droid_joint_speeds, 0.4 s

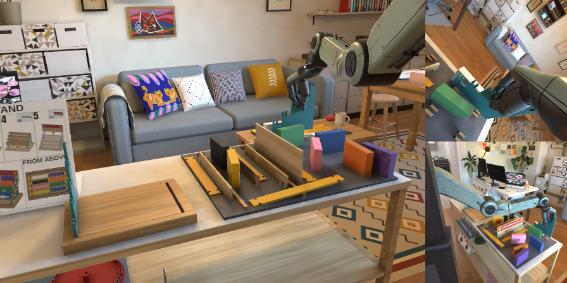R joints 90 48 51 10 -61 -35, 117 -792 150, -18 -11 -98, 48 -88 1, 0, tips 21 47 149, 28 67 151, 6 64 149, -16 60 146. Torso joints 674. Base. Camera 421 419 469, 2 -94 -35, -100 -1 -4

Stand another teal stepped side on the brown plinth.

[0.00, 0.00, 0.03, 0.00, -0.03, 0.01, 1.00, 0.000, 0.000, 0.000, 0.000, 0.000, 0.000, 0.000, 0.001, 0.003, 0.000, 0.000, 0.000, 0.000, 0.000, 0.000, 0.000]
